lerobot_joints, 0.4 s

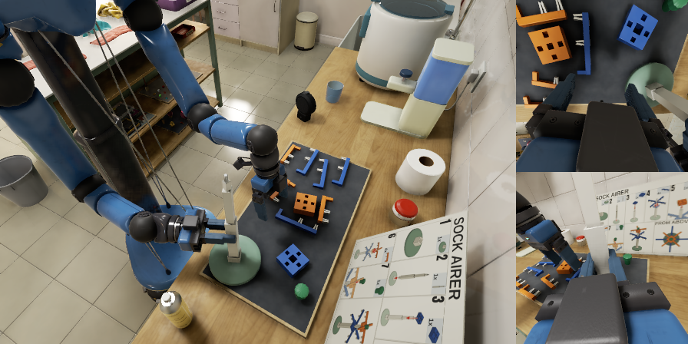R joints 5 4 107 61 -38 -55, 649 -145 1190, 89 46 1, 46 -89 1, 26. L joints -18 45 74 0 -105 13, 679 15 1137, 22 -8 -97, -10 -99 6, 94. Torso joints 806. Base. Camera 889 -402 1832, -34 55 -76, 85 53 0
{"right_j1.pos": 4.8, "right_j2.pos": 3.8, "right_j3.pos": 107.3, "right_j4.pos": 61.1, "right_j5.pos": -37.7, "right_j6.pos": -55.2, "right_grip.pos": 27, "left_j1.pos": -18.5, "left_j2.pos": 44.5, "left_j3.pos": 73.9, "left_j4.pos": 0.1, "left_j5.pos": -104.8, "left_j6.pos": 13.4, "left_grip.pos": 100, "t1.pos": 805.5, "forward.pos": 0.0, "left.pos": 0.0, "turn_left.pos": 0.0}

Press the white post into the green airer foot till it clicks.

{"right_j1.pos": 8.4, "right_j2.pos": 6.4, "right_j3.pos": 104.4, "right_j4.pos": 70.0, "right_j5.pos": -47.8, "right_j6.pos": -61.5, "right_grip.pos": 14, "left_j1.pos": -18.5, "left_j2.pos": 44.2, "left_j3.pos": 74.6, "left_j4.pos": 0.1, "left_j5.pos": -105.1, "left_j6.pos": 13.4, "left_grip.pos": 100, "t1.pos": 805.7, "forward.pos": 0.1, "left.pos": 0.2, "turn_left.pos": 0.0}
